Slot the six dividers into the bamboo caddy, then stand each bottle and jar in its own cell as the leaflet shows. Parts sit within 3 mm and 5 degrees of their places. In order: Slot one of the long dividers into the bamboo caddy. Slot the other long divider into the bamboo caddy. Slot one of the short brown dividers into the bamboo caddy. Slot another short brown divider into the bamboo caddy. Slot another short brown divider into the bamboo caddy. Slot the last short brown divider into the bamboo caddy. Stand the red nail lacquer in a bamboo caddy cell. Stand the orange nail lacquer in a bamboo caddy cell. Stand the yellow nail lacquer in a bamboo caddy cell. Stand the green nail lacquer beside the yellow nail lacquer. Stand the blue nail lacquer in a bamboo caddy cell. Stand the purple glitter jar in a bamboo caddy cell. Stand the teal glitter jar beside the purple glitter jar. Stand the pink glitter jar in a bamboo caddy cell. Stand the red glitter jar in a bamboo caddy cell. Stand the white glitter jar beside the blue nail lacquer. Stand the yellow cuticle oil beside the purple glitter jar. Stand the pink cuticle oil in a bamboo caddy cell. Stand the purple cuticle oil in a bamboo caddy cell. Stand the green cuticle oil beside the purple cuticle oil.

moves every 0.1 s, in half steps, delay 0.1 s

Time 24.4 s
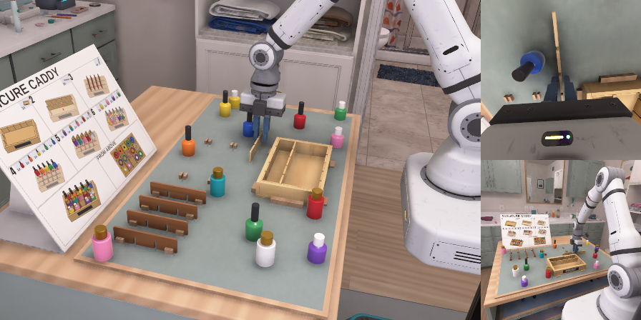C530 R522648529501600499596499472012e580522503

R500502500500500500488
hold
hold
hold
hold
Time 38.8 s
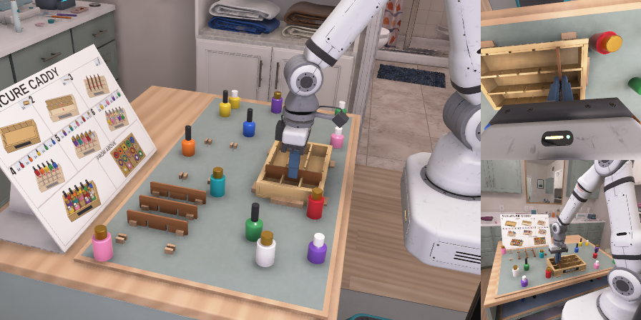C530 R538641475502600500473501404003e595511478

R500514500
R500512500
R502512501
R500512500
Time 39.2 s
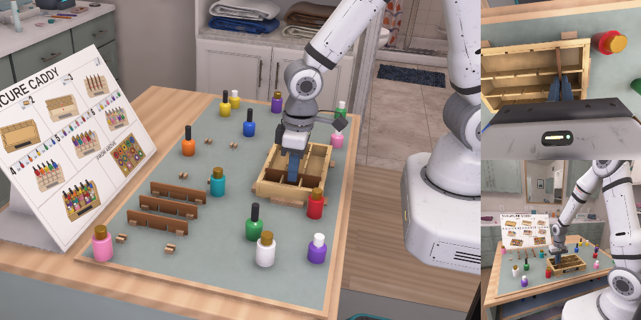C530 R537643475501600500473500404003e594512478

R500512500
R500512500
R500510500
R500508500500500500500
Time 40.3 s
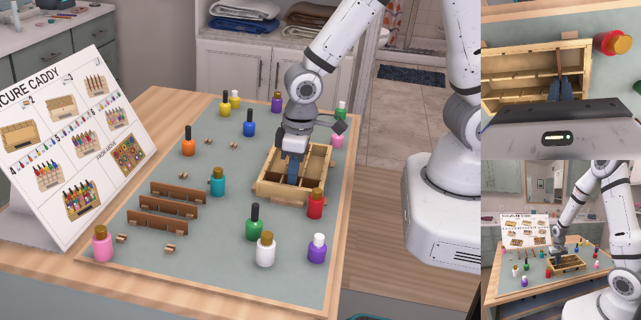C530 R538645475501600500473500404003e592513477

R500506500
R500508500
hold
hold
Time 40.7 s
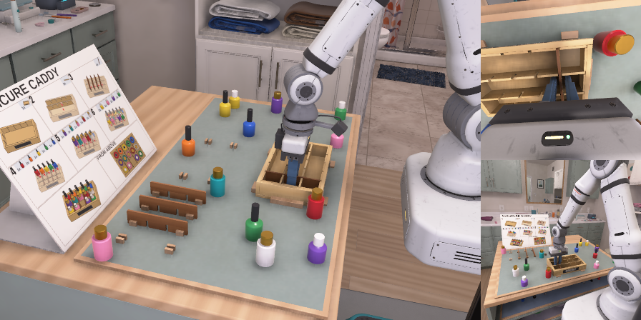C530 R538646475501600500473500404016e592513477

hold
R500472500
R498440499
R485416490
R466414480500500500508
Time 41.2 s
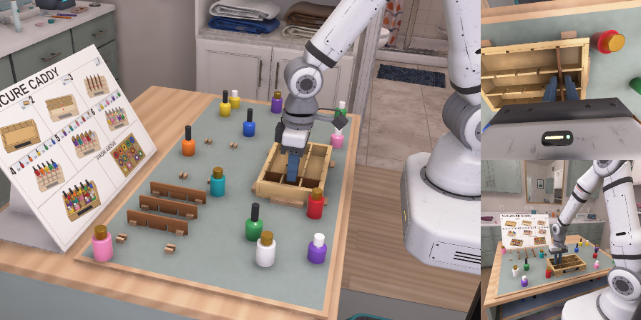C530 R537640475501600500473500404016e597511478

R435434464
R416462454
R403490448
R399504445
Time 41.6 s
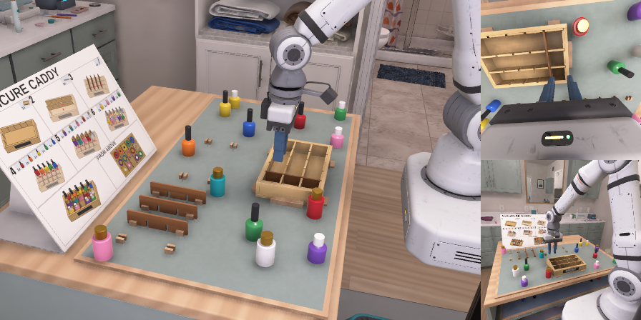C530 R526626468501600500473500404024e598510476

R399514445
R402518445
R402522445
R401522447
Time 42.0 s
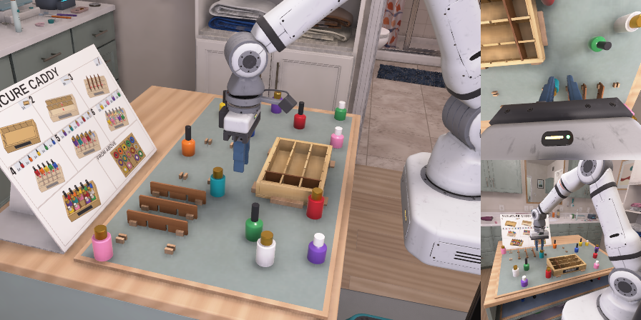C530 R505627457502600500473501404024e581519470

R401524447
R403524448
R404528446
R407530448
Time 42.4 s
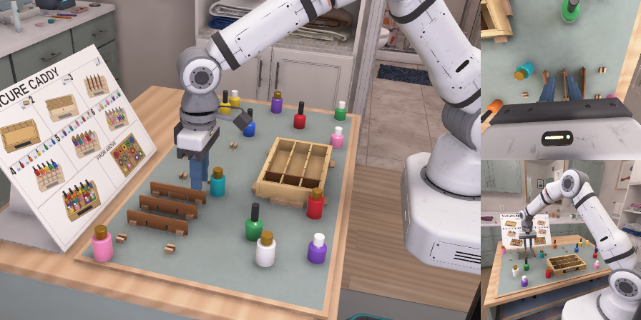C530 R485632446502600500473501404024e565532464

R422534458
R443532470
R469522485
hold
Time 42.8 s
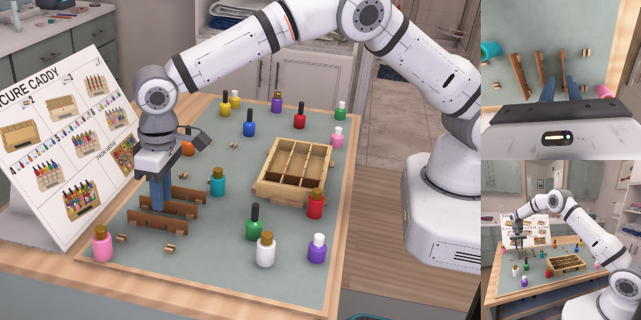C530 R469638437502600500473501404024e553548459

hold
hold
hold
R500518500
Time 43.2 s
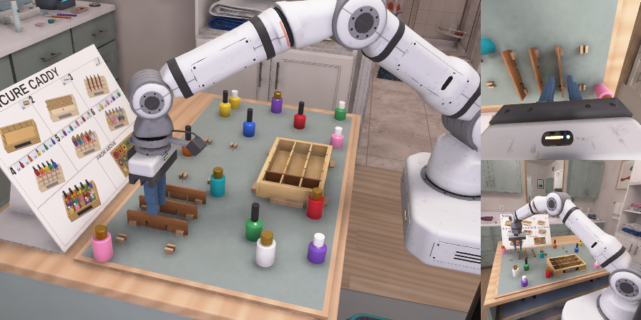C530 R467639437501600500473500404024e552549458

R502532501
R502540501
R500534500499500502488
R500526500
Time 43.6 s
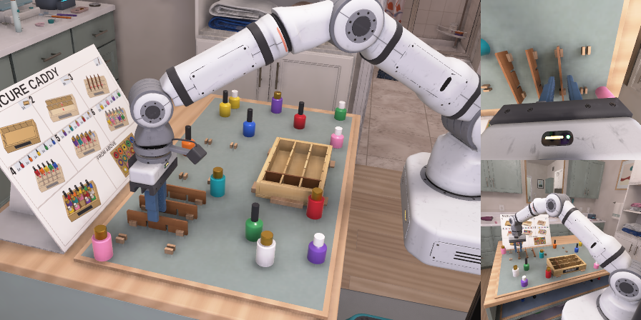C530 R467644437501600500473500404024e551551458

R500520500
hold
hold
hold
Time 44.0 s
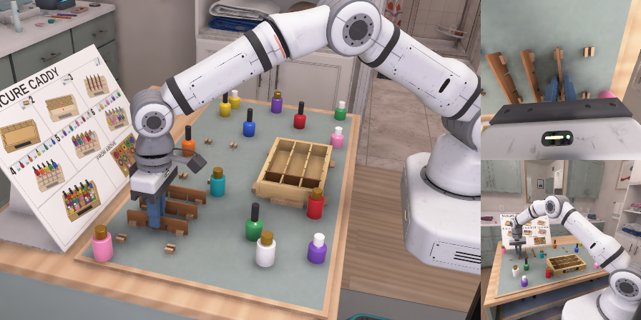C530 R467648437501600500473500404012e550552458

R500502500500500500488
R500502500
hold
hold
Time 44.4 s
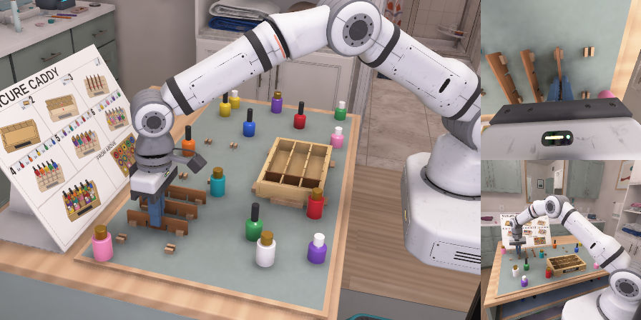C530 R467647437501600500473500404004e550552458

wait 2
R503474502
R508446506501500498500
R528426519
R548426532499500497500
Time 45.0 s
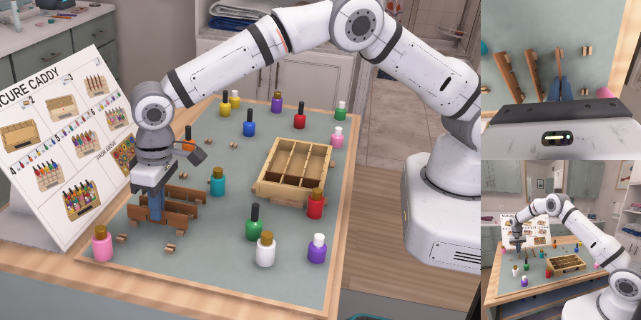C530 R468642437501600500473500404003e551550459

R568440545
R581460551
R588478556
R588488558499500497500
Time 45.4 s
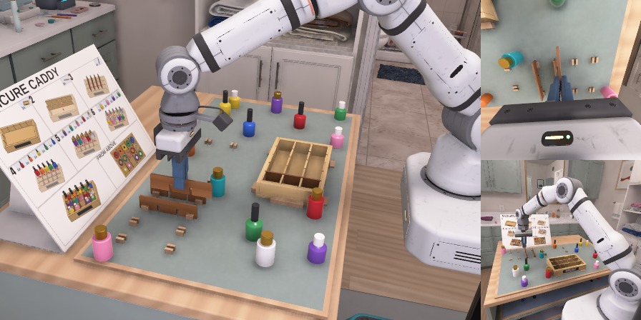C530 R480630445501600499473500404003e563534464

R590496560501500496500
R590500560
R588502558
R590502560499500497500
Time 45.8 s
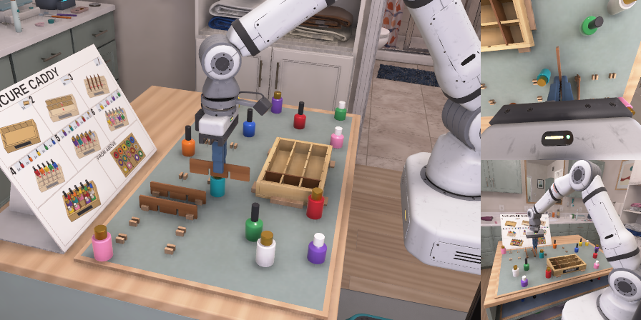C530 R499628457503600499473500404003e576522470

R590504560
R590504560
R588506558
R588508558499500497500
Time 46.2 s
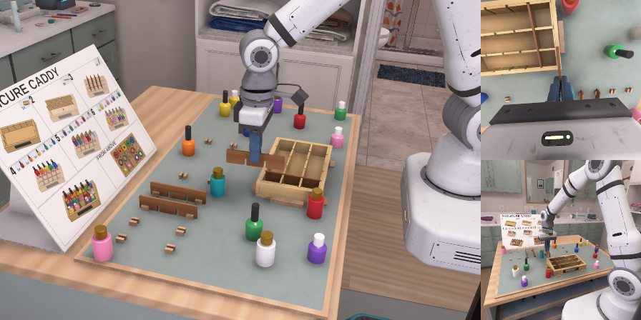C530 R518628470504600498473499404003e590514476

R586516559501500496500
R582524554
R562532541
R538536525
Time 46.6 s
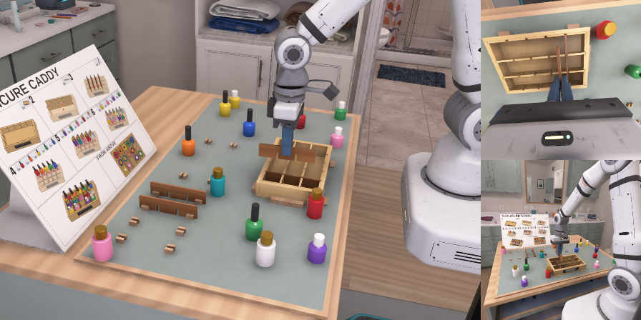C530 R536630481505600498473500404003e600509480

R517526511
hold
hold
hold
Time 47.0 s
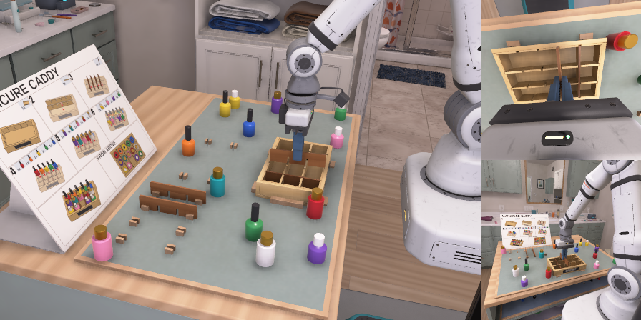C530 R541635485506600498473500404003e601509482

hold
R497506501
R497512501
R497514501
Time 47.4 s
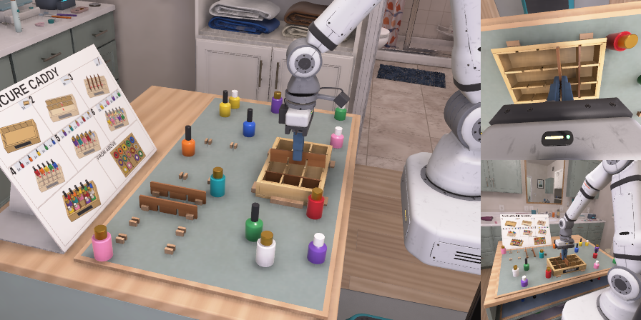C530 R541635485506600498473500404003e601509481

R497514501
R499512502
R499512502
R500512500501500503500
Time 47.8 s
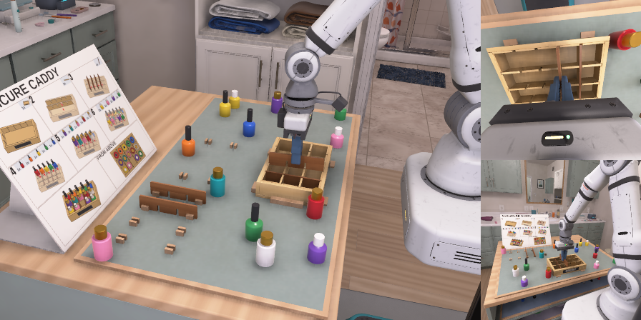C530 R540638485506600498473500404003e598510482

R501514498502500504500
R501514498503500507500
R501512498501500506500
R502512501501500506500
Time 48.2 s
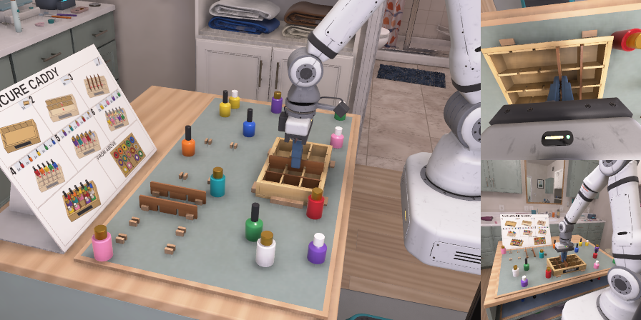C530 R540640485502600500473500404003e598510481

R502512501
R500514500
R500512500
R500512500
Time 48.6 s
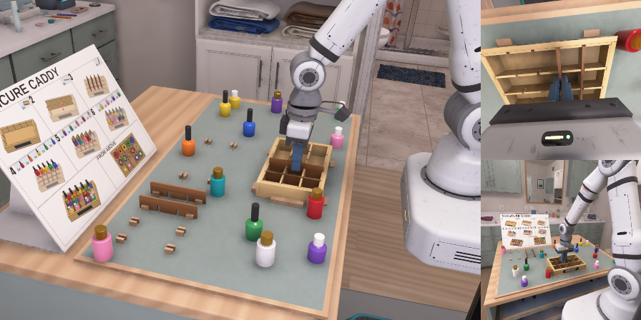C530 R540642485501600500473500404003e597511481

R500512500
R500514500
R500512500
R500510500
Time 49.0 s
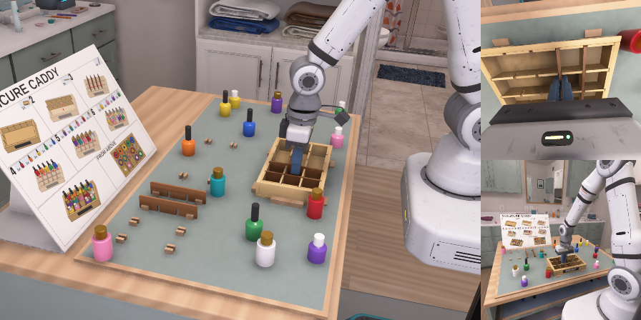C530 R540645485501600500473500404003e595511482

R500508500
hold
hold
R500502500
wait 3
R500504500500500500513
R500506500
hold
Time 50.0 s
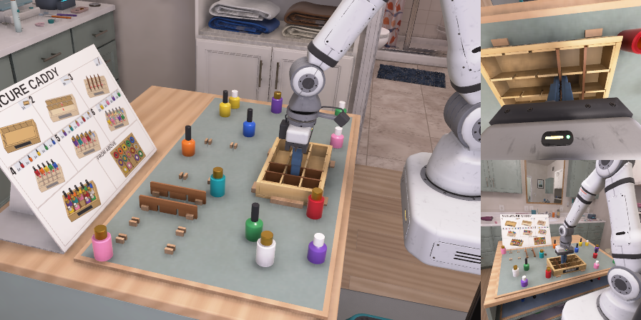C530 R540645485501600500473500404003e594512482

hold
hold
R500502500
hold
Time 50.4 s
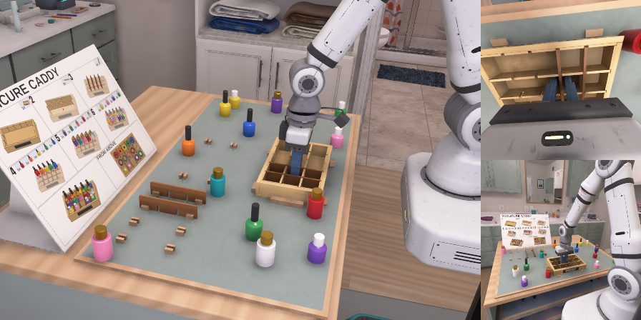C530 R540646485501600500473500404016e594512482

hold
R500472500
R498442499
R487418491
R467416481500500500508
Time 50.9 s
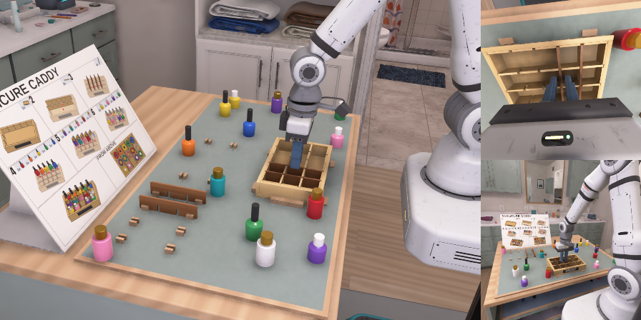C530 R540638485500600500473500404016e599510481

R437434468
R417462459
R403488450
R400504448
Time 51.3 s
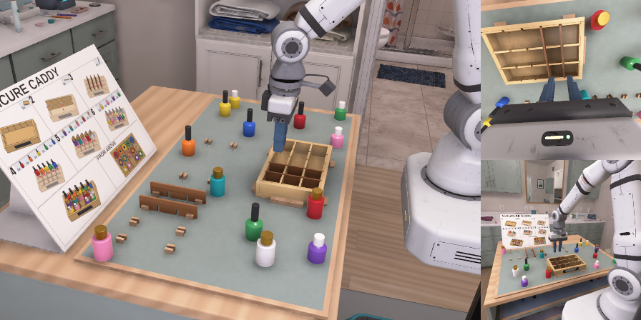C530 R526625478501600500473501404024e601509479

R402514449
R402518452
R402522452
R403522450
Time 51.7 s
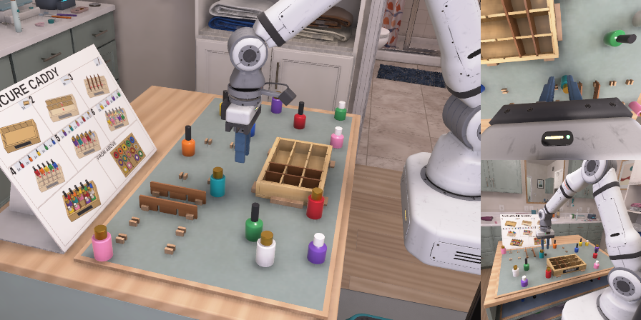C530 R506628467501600501473501404024e584517475

R403524450
R403524450
R403528450
R407530453
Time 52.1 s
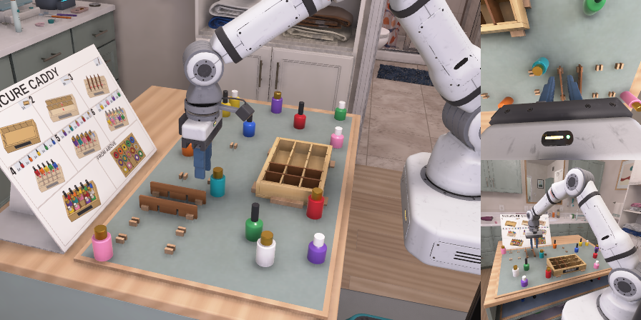C530 R486632457501600501473501404024e568528470

R424532462
R446532474
R472522484
R490510493
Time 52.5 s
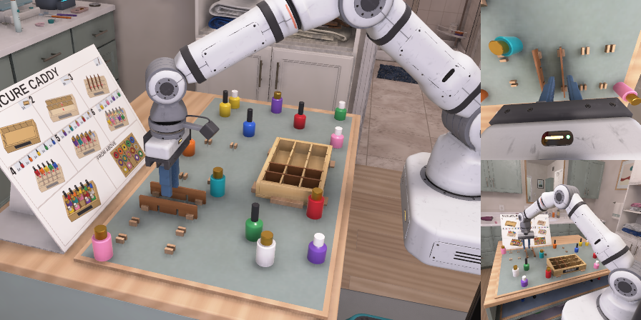C530 R471638450501600501473501404024e556542465

hold
hold
hold
R502502501498500499500
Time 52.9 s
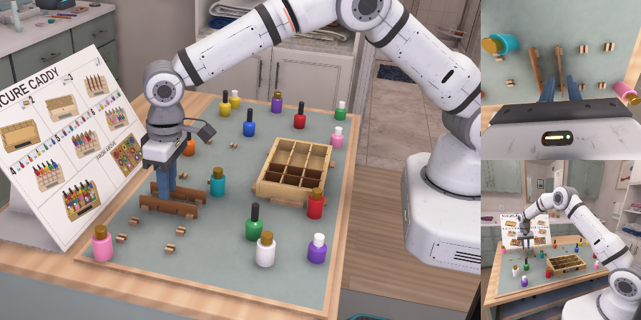C530 R471639450501600500473501404024e555543465

R502510501
R499526502
R500538500
R500540500
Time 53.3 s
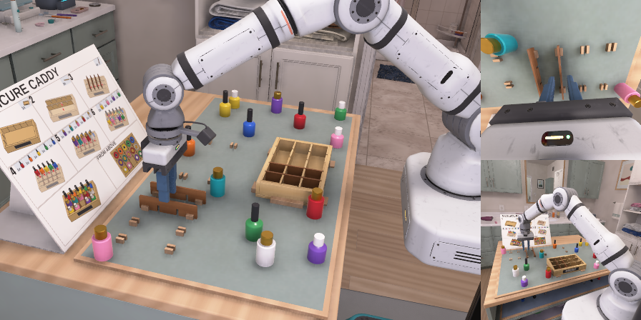C530 R471642450501600500473500404024e554544465

R500532500500500500488
R500522500
R500514500
hold
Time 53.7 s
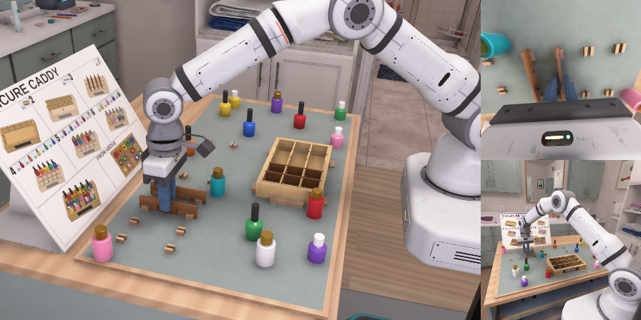C530 R471647450501600500473500404012e552547465

hold
R500502500500500500488
hold
hold
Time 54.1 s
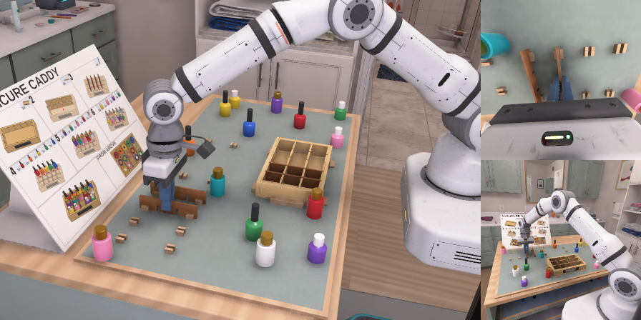C530 R471648450501600500473500404004e552547465

hold
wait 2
R505470503
R513438506
R536420521
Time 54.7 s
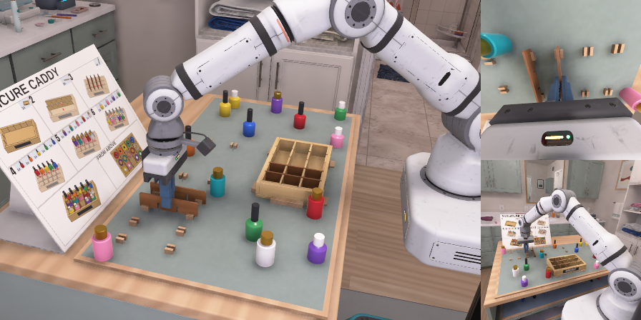C530 R471644450501600499473500404003e552546465

R559426537499500497500
R578444549
R590462557
R599480561
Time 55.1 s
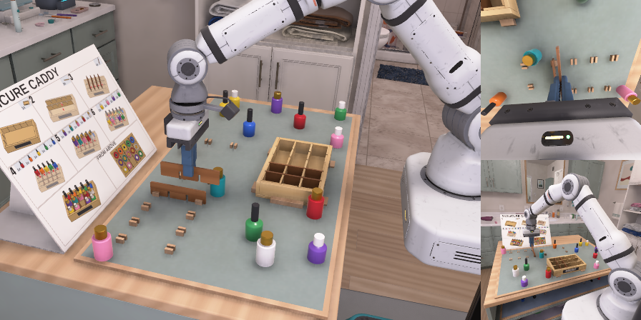C530 R484630458502600499473500404003e564532469

R600490563501500496500
R600498563
R598502562
R601502562
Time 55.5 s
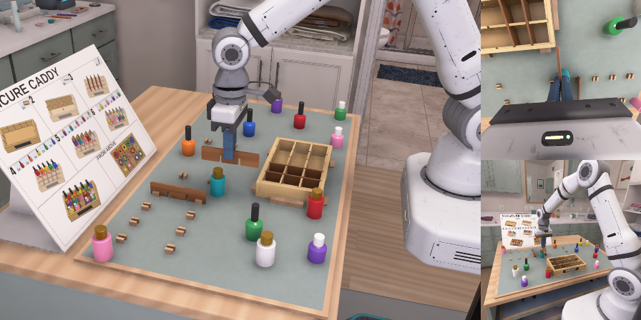C530 R504628471503600499473500404003e579520475

R601502562499500497500
R598506562
R598510562
R598516562502500497500
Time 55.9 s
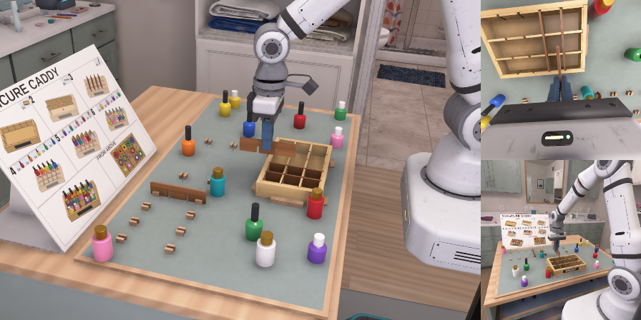C530 R525628483504600498473499404003e593512481

R593522559
R570532544501500496500
R544538527
R520528513
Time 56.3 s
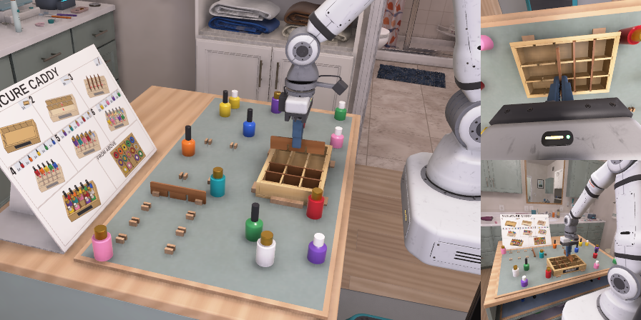C530 R542633494506600498473500404003e603509484

hold
hold
hold
hold
R498508499
